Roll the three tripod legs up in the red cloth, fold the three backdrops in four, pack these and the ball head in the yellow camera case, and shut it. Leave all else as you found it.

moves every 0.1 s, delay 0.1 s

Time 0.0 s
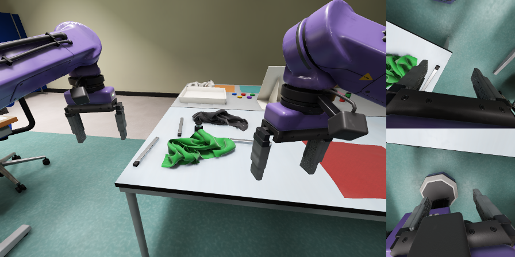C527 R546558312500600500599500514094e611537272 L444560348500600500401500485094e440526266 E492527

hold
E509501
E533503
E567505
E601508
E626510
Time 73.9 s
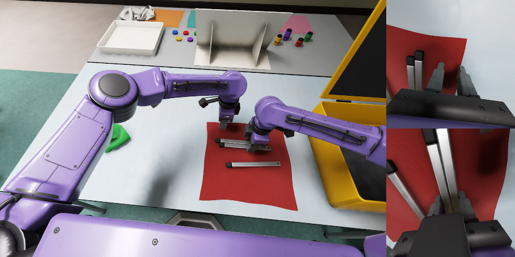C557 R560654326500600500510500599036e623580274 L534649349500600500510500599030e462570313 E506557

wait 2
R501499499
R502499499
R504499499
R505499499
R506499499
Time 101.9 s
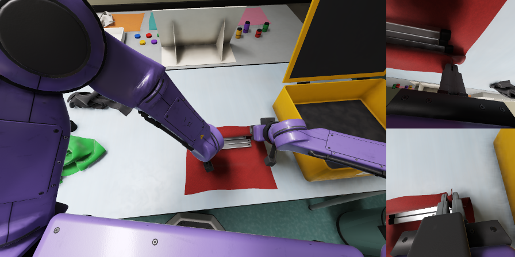C557 R562639336493580560600502509011e633574258 L508639331494580560400500491002e469523289 E506557

R503505492505500500500 L498506491505500501500e507507503
R503503495 L498504494e504505503
L498503497
hold
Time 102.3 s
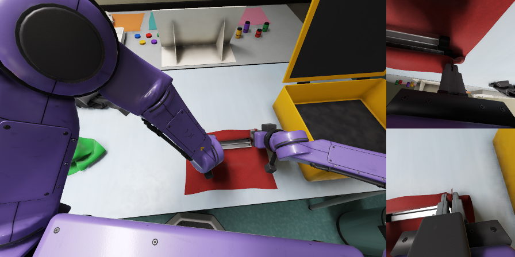C557 R562641333492577564599502510011e634576254 L508641328495577564400500491002e471525290 E506557

hold
hold
Le498501503
Le486508516
Le472518530
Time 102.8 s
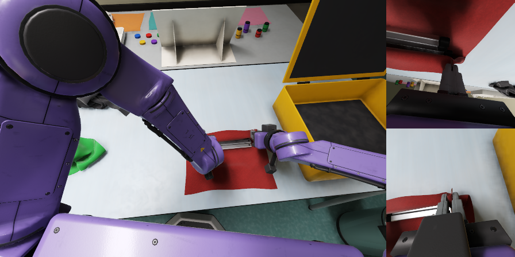C557 R562641333492577564599502510011e634576254 L508641328495576564400500491002e471525290 E506557

Le460528540
L497501500e456536542
Le456542539
Le457547535
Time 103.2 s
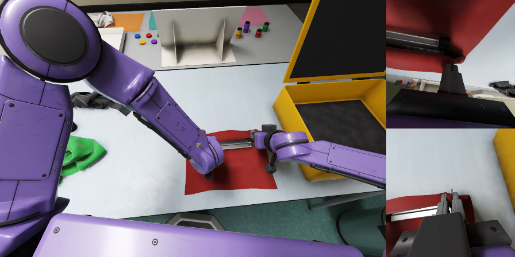C557 R562641333492577564599502510011e635576254 L508641328495577564400500492002e461532300 E506557

Le459551530
Le461555525
Le464558520
Le467560515
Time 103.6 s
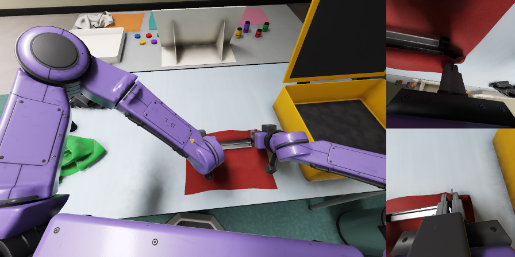C557 R562641333492577564599502510011e634576254 L508641328495577564400500491002e448547311 E506557

Le470562510
Le472564506
Le474564501
Le478564496
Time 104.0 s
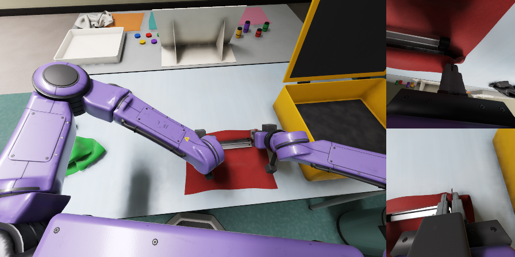C557 R562640333492577564599502510011e634576254 L508640328495577564400500491002e437566315 E506557

Le482565491
Le486565486
Le489563482
Le493563477
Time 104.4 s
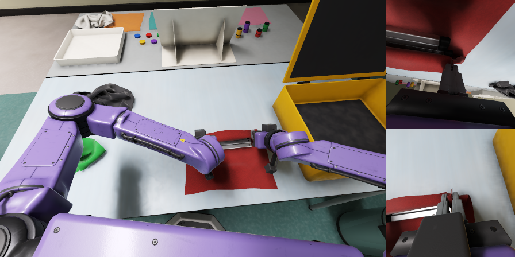C557 R562641333492577564599502510011e634576254 L508640328495577564400500491002e431587313 E506557

Le496562473
Le500561469
Le503558466
Le507555462
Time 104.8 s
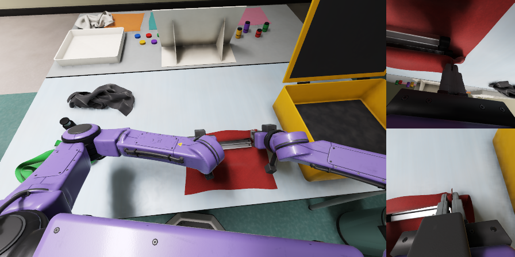C557 R562641333492577564599502510011e634576254 L508641328495577564400500491002e429607305 E506557

L498501500e510551460
Le513547458
R502501500 L497502500e512538463
R502502498501501499500 L497503498501499502500
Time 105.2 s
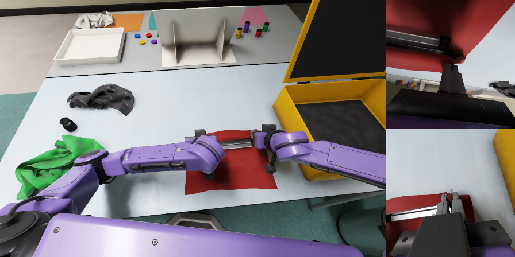C557 R562641333492577564599502510011e635576254 L509641328495577564400500491002e431624294 E506557

R502503496 L498504496
R503504493502501499500 L499505493502499503500
R503505491503501500500 L500506491
R503506491503502500500 L500507489502500503500
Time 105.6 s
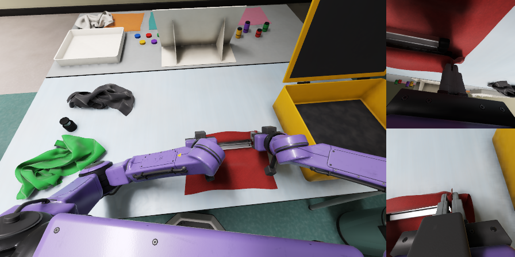C557 R562642331493576565599501510011e635577253 L508641326493576565400500490002e434630287 E506557

R503506491503502500500 L500507489503500502500
R502507491503501499500 L500508490
R502507491 L500508490502500502500
R502507490502501499500 L500509490502500502500
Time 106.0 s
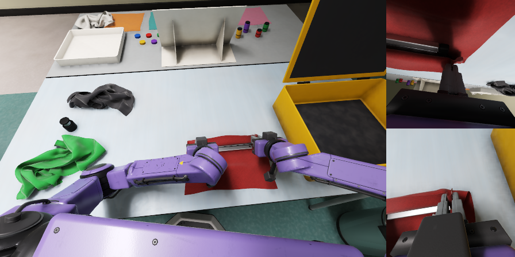C557 R563644328493573568600501509011e635578251 L509643323492573567400499490002e434631286 E506557

R502507490502501500500 L500509490
R502508491502501500500 L500509491502500501500
R502508492502500500500 L500509491
R502507493 L500508493501500501500
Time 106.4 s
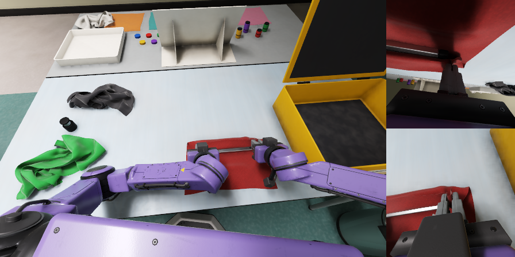C557 R563646325493572569600501508011e636579249 L509645320492572569401498490002e434632284 E506557

R502505495501500499500 L500507494
hold
L499503498500500501500
hold
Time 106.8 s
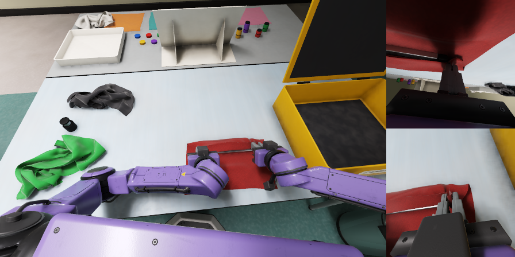C557 R563647324493571570600501509011e636579247 L510647319492571570401498490002e434632284 E506557

hold
R501501500500501500505 L499501500500500501510
L499501500499500501506
R500501500500500500510
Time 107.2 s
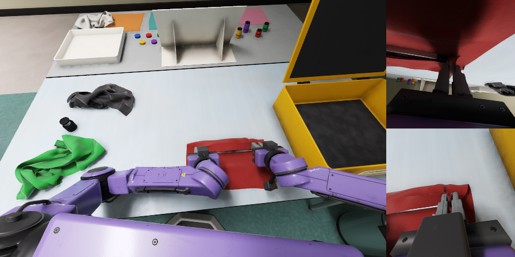C557 R563647324494571570600501508006e636580247 L509647319491571570401498490012e434632284 E506557

R500501500500500500507
L500500500500500500508
R500500500
R500500500500500500506 L500500500500500500506
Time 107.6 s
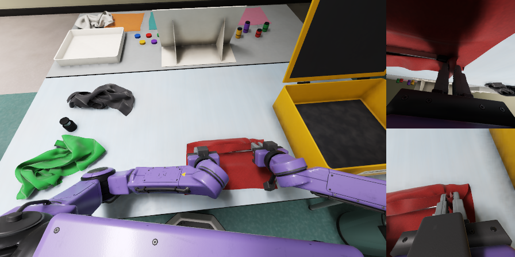C557 R563648323494571570600501508014e636580247 L509647319491571570401498490014e434633283 E506557

hold
R500500500500500500507 L500500500500500500507
hold
R500500500500500500507 L500500500500500500507
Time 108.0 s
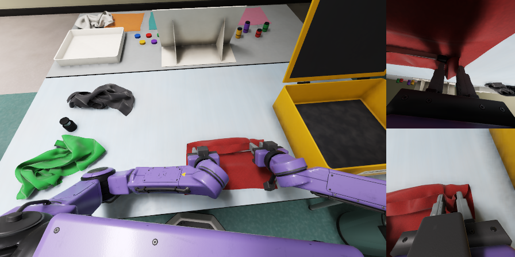C557 R563648324494571571600501508027e636580247 L509647319491571570401498490027e434633283 E506557

hold
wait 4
R499498500 L500498500
R499493500e500493500 L500493500e499493499
R500484500e500484500 L500484500e499484499
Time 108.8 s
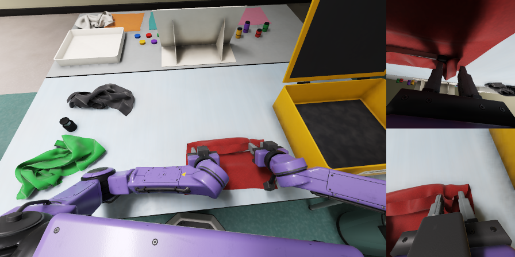C557 R563647324494571570600501508034e636580247 L509647319491571570401497490034e434633283 E506557

R500475500e500476500 L499475500e500476499
R500467500e501471498 L499468500e501474498
R500466500e500471499 L499467500e502474498
R500469500e500472499 L500470500e501474499
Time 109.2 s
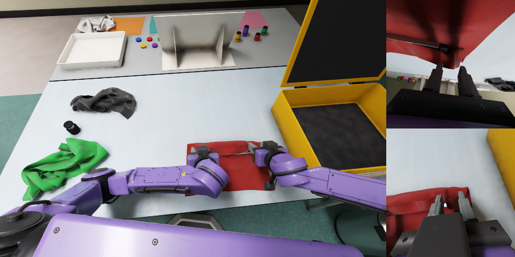C557 R563647324493571571600501508034e636581247 L509646319491571570401498490034e434634283 E506557

R500473500e500473500 L500473499e500473500
R500473500e500473500 L500473500e500473500
R500473500e500473500 L500473500e500473500
R500477500e500474502 L500477500e498472501
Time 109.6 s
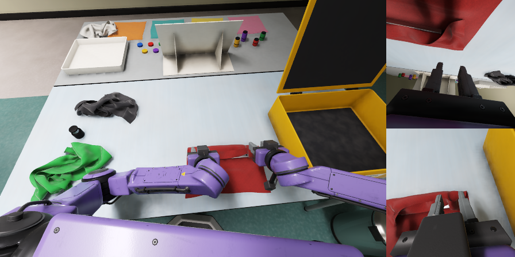C557 R563646324493571570600501508034e636580247 L509646319491571570401498490034e435634283 E506557

R500485500e499481502 L500485500e497477502
hold
R500499500
hold
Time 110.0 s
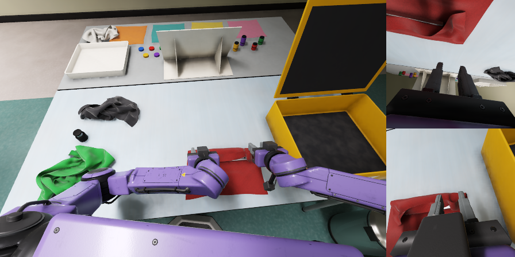C557 R563648324494571570600501508034e636580247 L509648319491571570401497490034e434633283 E506557

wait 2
L500500499
L503503499499502500500
L507508499496504501500e500493510
L512515498492508502500e501487518
